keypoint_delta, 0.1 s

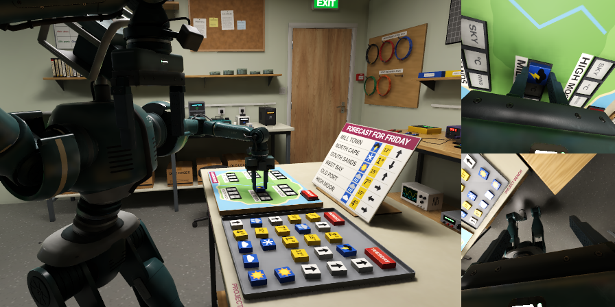R -117 67 455, 0 100 0, -40 0 -92, 110. L 110 392 1134, 1 100 0, 99 0 16, 35. Base. Camera 433, 0 22 98, 100 2 0

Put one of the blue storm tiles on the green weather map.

R500500500 L500500500515501502485501498
